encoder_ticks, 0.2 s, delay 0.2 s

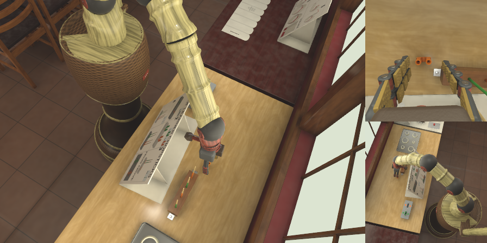R joints 30 41 19 81 8 31 -36, 646 -327 100, 15 -1 -99, -1 -100 1, 64. Torso joints 357. Base. Camera 607 -678 1021, -12 46 -88, 92 38 7
2385,2512,2262,2975,2136,2399,1642,64,357,0,0,2048

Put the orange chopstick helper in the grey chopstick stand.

2382,2525,2265,2968,2139,2393,1642,64,357,0,0,2048
